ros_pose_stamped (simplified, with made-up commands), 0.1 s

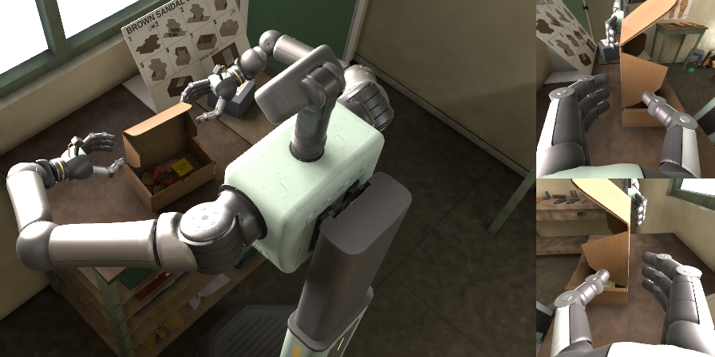R 547 -151 1000, 9 96 -28, 99 -7 8, 47, tips 0 -34 145, 23 32 146, 0 31 147, -23 32 146. L 580 109 1001, -15 -95 -27, -98 17 -8, 47, tips 0 34 144, 23 -32 146, 0 -31 146, -23 -32 146. Base. Camera -338 644 2348, 35 -47 -81, -73 -68 8
right_pose: {position: {x: 0.5470, y: -0.1505, z: 0.9999}, orientation: {x: -0.568, y: -0.562, z: -0.460, w: 0.388}}
right_gripper: {position: 0.0473}
right_thumb: {thumb_x: 0.0000, thumb_y: -0.0336, thumb_z: 0.1449}
right_index: {index_x: 0.0230, index_y: 0.0315, index_z: 0.1465}
right_middle: {middle_x: 0.0000, middle_y: 0.0314, middle_z: 0.1466}
right_ring: {ring_x: -0.0230, ring_y: 0.0318, ring_z: 0.1464}
left_pose: {position: {x: 0.5795, y: 0.1094, z: 1.0010}, orientation: {x: 0.493, y: -0.626, z: 0.411, w: 0.442}}
left_gripper: {position: 0.0474}
left_thumb: {thumb_x: 0.0000, thumb_y: 0.0336, thumb_z: 0.1444}
left_index: {index_x: 0.0230, index_y: -0.0319, index_z: 0.1464}
left_middle: {middle_x: 0.0000, middle_y: -0.0315, middle_z: 0.1465}
left_ring: {ring_x: -0.0230, ring_y: -0.0315, ring_z: 0.1465}
base: {forward: 0.0000, left: 0.0000, turn_left: 0.000}

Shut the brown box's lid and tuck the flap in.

right_pose: {position: {x: 0.5471, y: -0.1515, z: 1.0048}, orientation: {x: -0.576, y: -0.561, z: -0.451, w: 0.387}}
right_thumb: {thumb_x: 0.0000, thumb_y: -0.0337, thumb_z: 0.1445}
right_index: {index_x: 0.0230, index_y: 0.0308, index_z: 0.1467}
right_middle: {middle_x: 0.0000, middle_y: 0.0308, middle_z: 0.1467}
right_ring: {ring_x: -0.0230, ring_y: 0.0313, ring_z: 0.1465}
left_pose: {position: {x: 0.5792, y: 0.1114, z: 0.9975}, orientation: {x: 0.500, y: -0.623, z: 0.406, w: 0.443}}
left_gripper: {position: 0.0473}
left_thumb: {thumb_x: 0.0000, thumb_y: 0.0334, thumb_z: 0.1444}
left_ring: {ring_x: -0.0230, ring_y: -0.0317, ring_z: 0.1464}
